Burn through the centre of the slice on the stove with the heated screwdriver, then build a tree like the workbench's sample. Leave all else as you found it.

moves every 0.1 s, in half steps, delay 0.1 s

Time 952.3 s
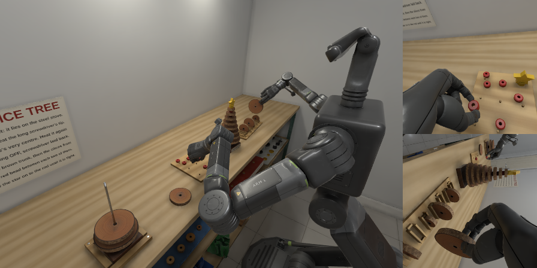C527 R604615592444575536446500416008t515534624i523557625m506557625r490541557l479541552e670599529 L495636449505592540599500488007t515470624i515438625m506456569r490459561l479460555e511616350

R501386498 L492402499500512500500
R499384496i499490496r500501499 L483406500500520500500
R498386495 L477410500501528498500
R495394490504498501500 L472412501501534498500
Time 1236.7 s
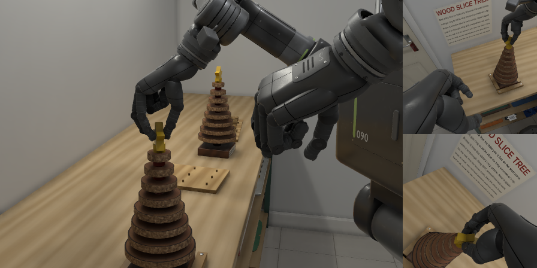C515 R485551440500600500400500504009t513535624i524557625m507561626r490543556l478542551e512493519 L529537375506591540599500484020t515478624i515429626m507457574r490460566l478461560e607536321

R501498501500548500500
R503498503500570500500
R503498503500578500500e507488426
R503498503500562500500t510522491
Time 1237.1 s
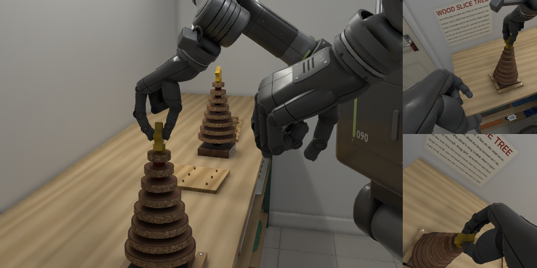C515 R485551440500600500408500539009t513535624i524557625m507561626r490543556l478542551e512491511 L529537375506591540599500484020t515478624i515429626m507457574r490460566l478461560e607536321

R502498504500534500500
hold
R503498506t511523491m499485493
hold
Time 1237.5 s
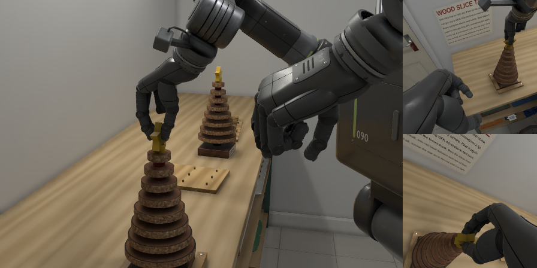C515 R484551440500600500418500558009t513535624i524556625m507561625r490543556l478542551e513490504 L529537375506591540599500484020t515478624i515429626m507457574r490460566l478461560e607536321

Rt511524490m498484493
R501498501500512500500
R503498503500542500500
R503498503500568500500e512496442
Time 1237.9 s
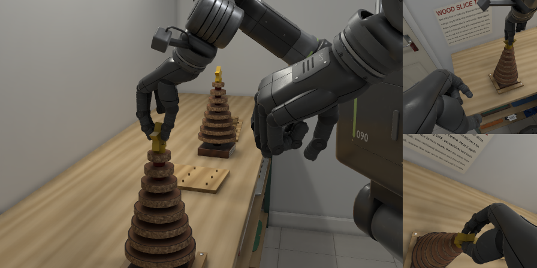C515 R484551440500600500422500563009t513535624i524557625m506561626r490543556l478542551e513490503 L529537375506591540599500484020t515478624i515429626m507457574r490460566l478461560e607536321

R503498503500580500500t511523491m500485493e520490433
R503498503501568501500
R502498504500540500500
hold
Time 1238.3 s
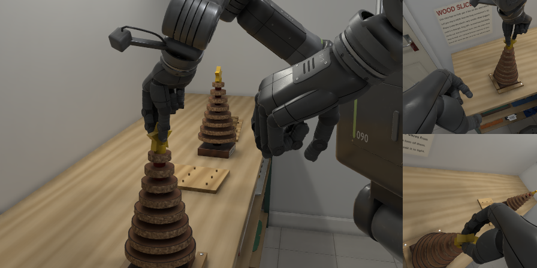C515 R485551440500600501462499592009t512535624i524555625m507562626r490543556l478542551e515490491 L529537375506591540599500484020t515478624i515429626m507457574r490460566l478461560e607536321

Rt514523491i498495498
hold
hold
R503500503500526500500e512492476
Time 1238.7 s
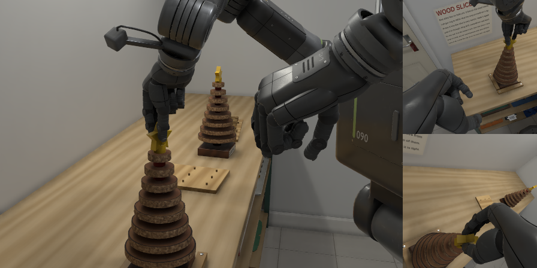C515 R484551440500600500462500593010t512534624i523556625m507562626r490543556l478542551e515490491 L529537375506591540599500484020t515478624i515429626m507457574r490460566l478461560e607536321

R503500503500544500500
R501498501500536500500t513522491m498483491
hold
R502498504
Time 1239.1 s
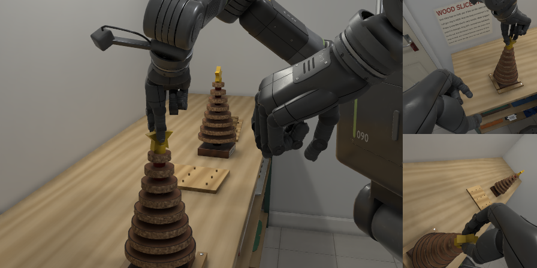C515 R484551440500600501482499598010t513534624i523556625m508562626r490543556l478542551e517490487 L529537375506591540599500484020t515478624i515429626m507457574r490460566l478461560e607536321

Rt514524490m497482491
Rt512519493i499496499m498486494
Rt504507498i500499499m500495498
Rt499499500i500500499m502501500
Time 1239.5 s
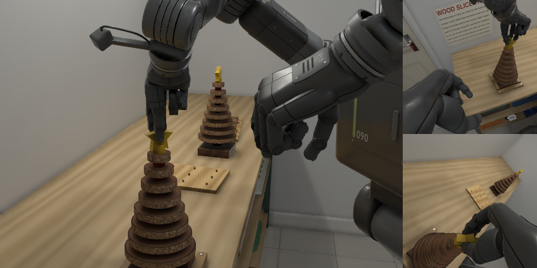C515 R484551440500600501482499598010t514534624i523556625m507562626r490543556l478542551e517490487 L529537375506591540599500484020t515478624i515429626m507457574r490460566l478461560e607536321

Rt499499500i500501500m501502500
Rt499498500i500502500m500502500
Rt500498500i500502500m500503500
Rt500495500i500506500m500505500r500499501l500499501
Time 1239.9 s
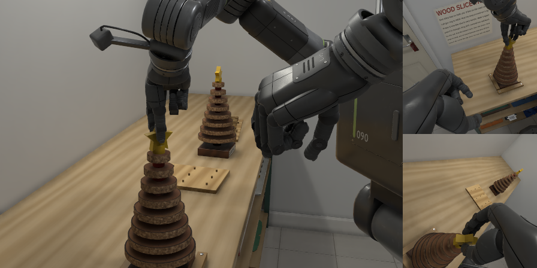C515 R485551440500600501483499599016t513531624i523558624m508564626r490543556l478542551e517490487 L529537375506591540599500484020t515478624i515429626m507457574r490460566l478461560e607536321

Rt501496500i500507501m499503500r500497503
Rt502497500m499501500r500500505l500499504
Ri501503501r500499504l501497505
R503496503t501500500r500500507l501498506
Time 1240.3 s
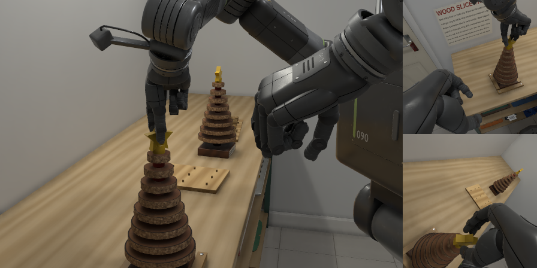C515 R485551440500600501483499599024t514527624i523565625m507567626r490541559l478541553e517490487 L529537375506591540599500484020t515478624i515429626m507457574r490460566l478461560e607536321

R503486503r500499505
R502472504499494501500i500501500r500500504l500501503e511484500
R500470503500468500500l500500502e514474514
R503474503500436500500e512470534
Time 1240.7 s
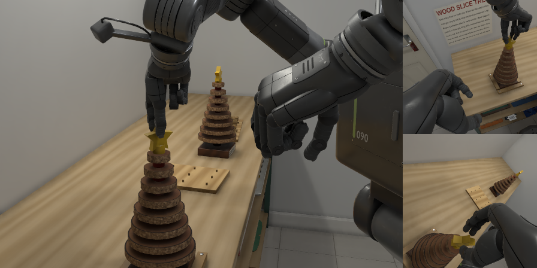C515 R484547440500600500479500598025t514527624i524566626m507567626r490540565l478539559e518489487 L529537375506591540599500484020t515478624i515429626m507457574r490460566l478461560e607536321

R503484503500414500500e507472556
R502492504500402500500e500480572
R499496504500398500500e495490584
R500498503499398499500
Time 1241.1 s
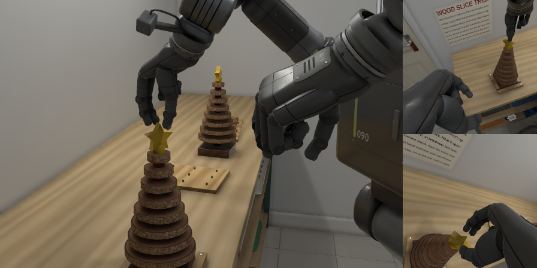C515 R485545440500600501425500566025t514527624i524566626m507567626r490540566l478539560e519483498 L529536375506591540599500484020t515478624i515429626m507457574r490460566l478461560e607536321

R501498501499396499500e491512596
R501498501500396500500
R503498503500398500500
R502498504499398499500e485546594
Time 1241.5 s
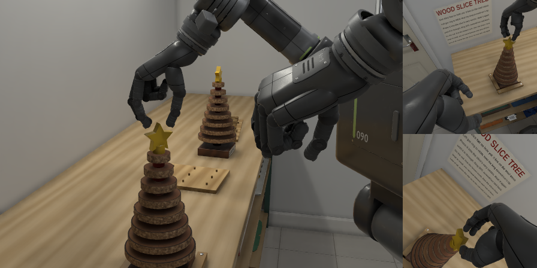C515 R485545440500600501400500496025t514527624i524566626m507567626r490540566l478539560e517486517 L529537375506591540599500484020t515478624i515429626m507457574r490460566l478461560e607536321

R502500504499398499500
R500498503500396500500
R500500503500398500500
R500500503499400499500e474578530
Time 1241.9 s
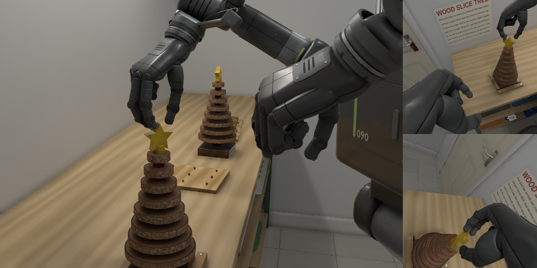C515 R485544440500600501436501423025t514527624i524566626m507567626r490540566l478539560e512501537 L529537375506591540599500484020t515478624i515429626m507457574r490460566l478461560e608536321

R500500503499402499500e465592508
R500500503499398499500
R499500504500396500500
R501498501500396500500
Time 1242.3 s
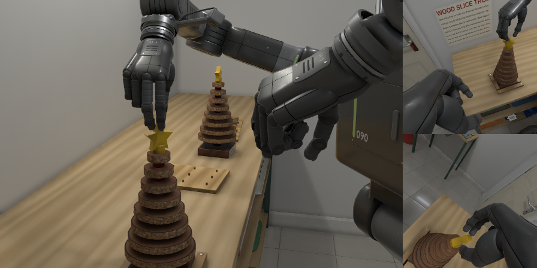C515 R485545441500600500494500400025t514527624i524566626m507567626r490540566l478539560e507514537 L529537375506591540599500484020t515478624i515429626m507457574r490460566l478461560e607536321

R503498500500402500500
R503498500500416500500
R501498501500448500500
R503498503500478500500
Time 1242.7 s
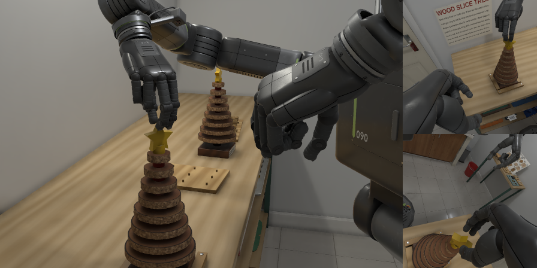C515 R485545440500600500558500419025t514527624i524566626m507567626r490540566l478539560e501521522 L529537375506591540599500484020t515478624i515429626m507457574r490460566l478461560e607536321

hold
hold
R499514504499512501500e502502516
R497528503499522501500e503508528
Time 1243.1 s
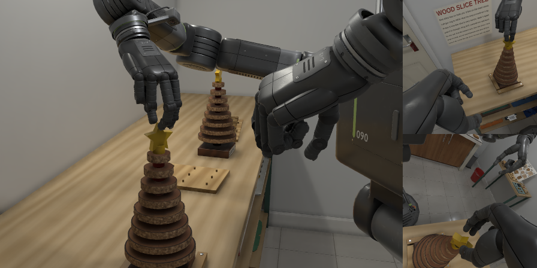C515 R485545440500600500559500419025t514527624i524566626m507567626r490540566l478539560e501522521 L529536375506591540599500484020t515478624i515429626m507457574r490460566l478461560e607536321

R499530504500516500500e502510521
R502522504500506500500t501503500i500496500m499496500
Rt501505500i500494500m499494500
Rt500505500i500494500m500494500
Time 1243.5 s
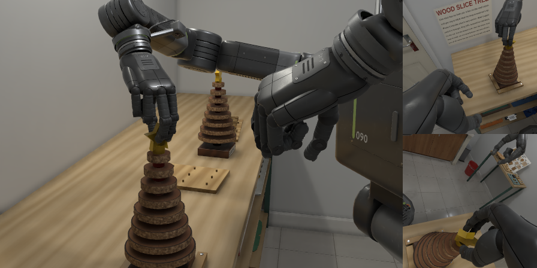C515 R484551441500600500551500414019t515529624i524563626m506564626r490540566l478539560e502524526 L529537375506591540599500484020t515478624i515429626m507457574r490460566l478461560e607536321

Rt500504500i500496499m500494499
Rt500504500i500499499m500499499
Rt500504500
Rt500502499i499497499m500496498
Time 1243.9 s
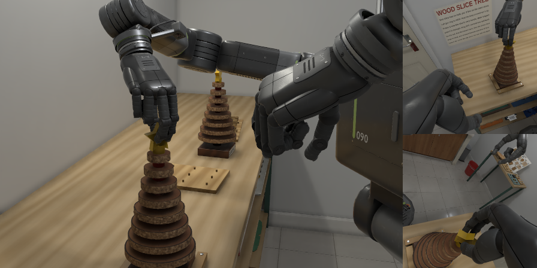C515 R484551440500600500551500414013t515534624i524562625m506562626r490540566l478539560e502523526 L529537375506591540599500484020t515478624i515429626m507457574r490460566l478461560e607536321

Rt501511496i498491498m500491497r500500498l501501498
Rt502521491i498486496m499486494r500500497
Rt503525489i498485495m499486494l501501497
R502498504500506500500t503525489m499486494r500500497
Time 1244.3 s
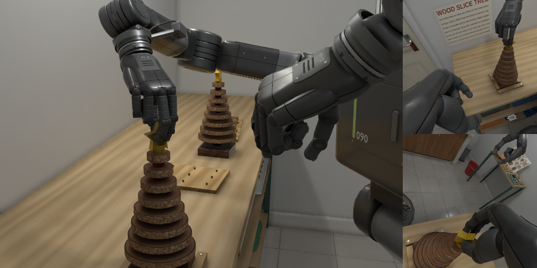C515 R484551440500600500551500414009t515536624i524559625m506560625r490541564l479540558e502524526 L529537375506591540599500484020t515478624i515429626m507457574r490460566l478461560e607536321

R502498504499532501500r500500497l500500498
R500498503499560501500l500500498
R500498506500582500500r500500497l500500498e521474556
R500500503500594500500t506525489i497489495m498484492l500501498
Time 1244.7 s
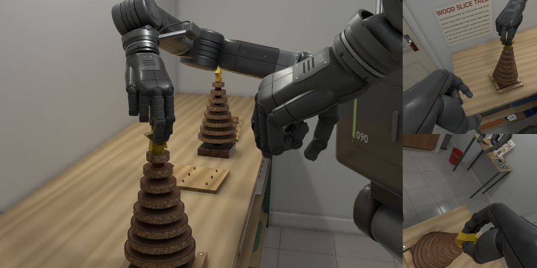C515 R485551440500600500525500403008t512536623i524557625m507561626r490540561l479540555e503523531 L529537375506591540599500484020t515478624i515429626m507457574r490460566l478461560e607536321

R500500503500598500500t509523490i498492497r500501497l500501498
R500500503500596500500t513522491i499495498m498483493l500501498
R499500504500590500500t518524490m498481492r500501498l500501498e519448507
R499500504499580501500
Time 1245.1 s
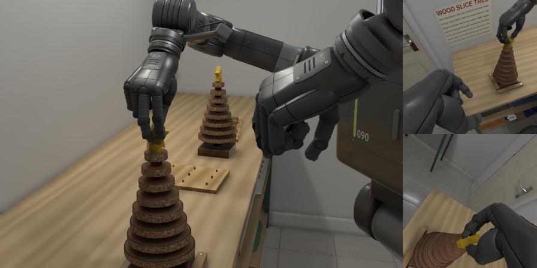C515 R485551440500600500459500409007t505536622i523552623m508564626r490541558l478541552e508515539 L529537375506591540599500484020t515478624i515429626m507457574r490460566l478461560e608536321

R500500506499552501500t520524490i499498499r499501499
R500500506501522501500
Rt522524490i500499500m497480491r500501499l500500499
Rr500501499
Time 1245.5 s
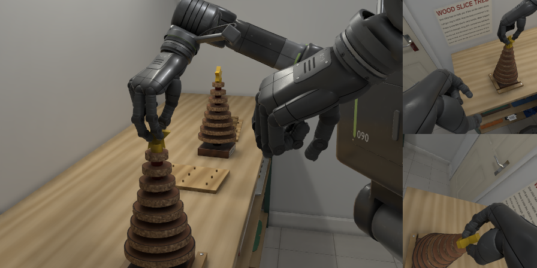C515 R485551440499600499434499425007t506536623i522553623m508564627r490542557l478542551e509509538 L529537375506591540599500484020t515478624i515429626m507457574r490460566l478461560e607536321

R499500504501506499500t521523491
R499500504501524499500t520523491
R500500506501544499500t519522491
R500500506500536500500t519521492i499499499
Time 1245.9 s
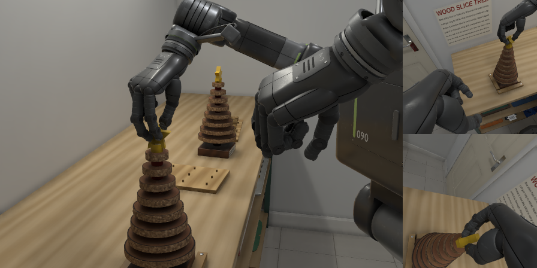C515 R484550440499600499427499432008t508536623i523554624m509564627r490543556l478542551e509508537 L529537375506591540599500484020t515478624i515429626m507457574r490460566l478461560e607536321

R502500504500518500500m496481491
Rt519520492
Rt519522492m496480491
R497500506501506499500t521525490i500497500m496479490
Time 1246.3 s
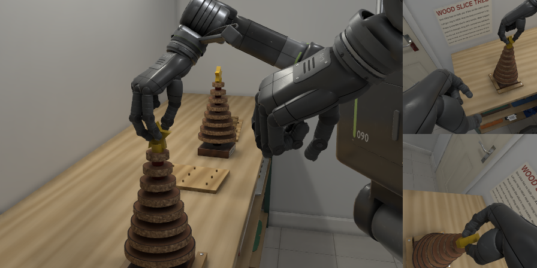C515 R485550440499600499420499440009t506535623i523554623m509564627r490543556l478542551e509506535 L529537375506591540599500484020t515478624i515429626m507457574r490460566l478461560e607536321

R499500504501524499500t522527489i499496499m496478489
R500500506501544499500e502472469
R500502506503538500500t521526489i499498499m500480491
Ri500496498m502482492
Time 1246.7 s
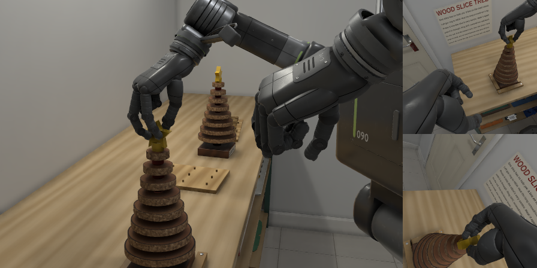C515 R485550440499600499411499455008t502534623i522550623m503564626r490543556l478542551e510503532 L529537375506591540599500484020t515478624i515429626m507457574r490460566l478461560e607536321

R499502507500508500500t525526490
Rt522524491m498481491
Rt521522492i499497499
R500502503501506499500
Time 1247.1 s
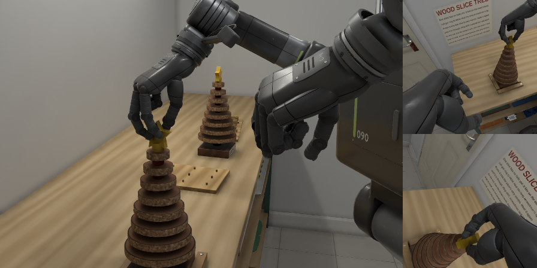C515 R485550440499600499409499458007t505535623i523550623m509564626r490543556l478542551e510502531 L529537375506591540599500484020t515478624i515429626m507457574r490460566l478461560e607536321

R500502503501524499500
R500502503501544499500t520521493m496482492
R500502503501538499500i499498499
Rt522520493i500499499
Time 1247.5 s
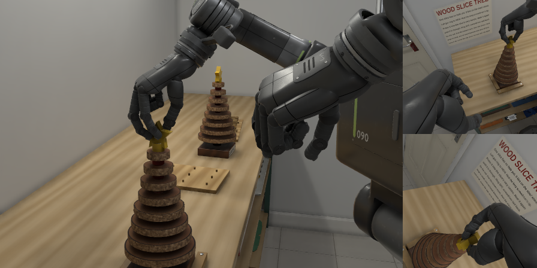C515 R485550440499600500403499475007t502535622i522549622m510564626r490543556l478542551e510500527 L529537375506591540599500484020t515478624i515429626m507457574r490460566l478461560e607536321

hold
hold
R502500507501484499500t516518495m496484494
R500500506501462499500t508506499m498494498
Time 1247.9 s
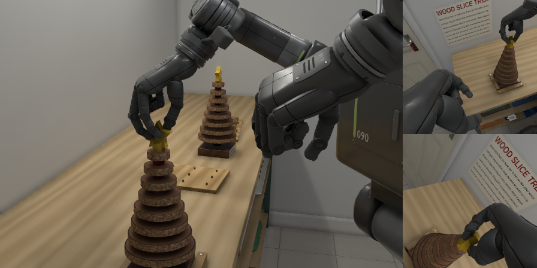C515 R485550440499600500404499473007t502535622i522549622m510564626r490543556l478542551e510500527 L529537375506591540599500484020t515478624i515429626m507457574r490460566l478461560e607536321

R500500506501446499500t500499500i500501500m500501500e501524542
R500498506501438499500t499499500i500501500
R500496506501436499500t498499500i500501500m501503500
R500490503500440500500t499498500i500501500m501503500
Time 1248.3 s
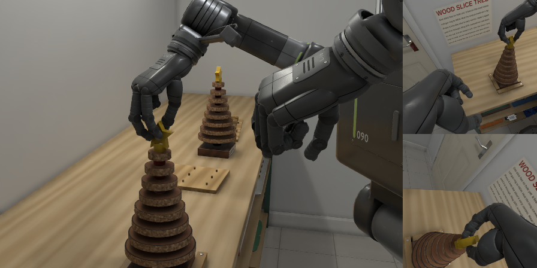C515 R484551441499600501420500440010t502533623i523552623m510565626r490543556l478542551e510504534 L529537375506591540599500484020t515478624i515429626m507457574r490460566l478461560e607536321

R501480501497456500500t501494500i500505500m500505500r500500501l500500501
R501468501497472500500t507489501i501516501m498508499r500498504l501498504e504498510
R503460508499482499500t510490501i501520501m497506499r500499504l500499503
R505454518499488499500t509494501i500518501m497503499r500498506l500499504
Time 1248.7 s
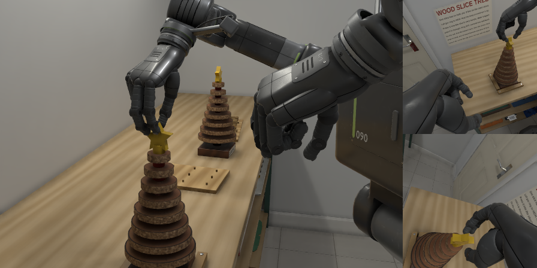C515 R484546441500600500440500420028t506525623i523564624m509572626r490541558l478541553e510508538 L529536375506591540599500484020t515478624i515429626m507457574r490460566l478461560e607536321

R504454537494500497500t506498501i500507501m498500500
R503456555491514495500i500499501r500500504
R504460576489528492500t502500500r500500502l501500502
R508464590487538490500r500500502
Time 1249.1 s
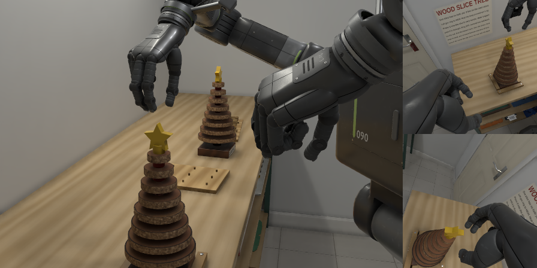C515 R485537449502600496437498423037t514521624i524574625m507573625r490541564l478540556e513507544 L529537375506591540599500484020t515478624i515429626m507457574r490460566l478461560e607536321

R508468599487544490500t501500500i500499500r500500502e551506577
R508468602487548488500r500500502l500500502
R508468596487546488500
R506472589490542490500
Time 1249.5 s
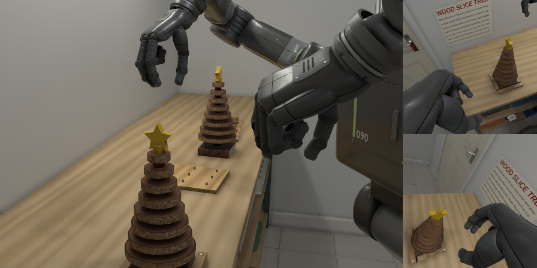C515 R487531469507598484415497447036t515521624i524573625m507573625r490540566l478540558e523509560 L529536375506591540599500484020t515478624i515429626m507457574r490460566l478461560e607536321

R504476576491536492500l500499501
R504480559493528493500
R502488532496516496500l501499500
Rl501500500
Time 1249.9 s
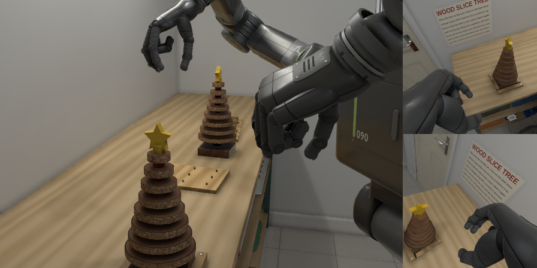C515 R488526484507597475405499469036t515521624i524573625m507573625r490540566l478539560e531513570 L529536375506591540599500484020t515478624i515429626m507457574r490460566l478461560e607536321

R500498500
hold
hold
hold
